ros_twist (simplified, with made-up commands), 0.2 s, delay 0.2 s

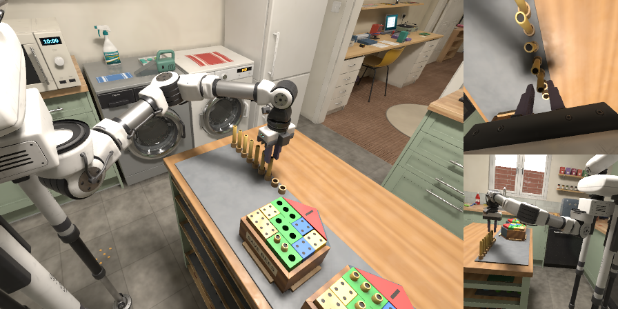R 776 -118 108, 0 0 -100, 100 -1 0, 26. Base. Camera 316 -536 606, 45 63 -63, 83 -55 4

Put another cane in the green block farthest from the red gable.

twist: {linear: {x: 0.000, y: 0.000, z: 0.000}, angular: {x: 0.00, y: 0.00, z: 0.00}}
gripper: {position: 0.007}
cmd_vel: {linear: {x: 0.000, y: 0.000}, angular: {z: 0.00}}
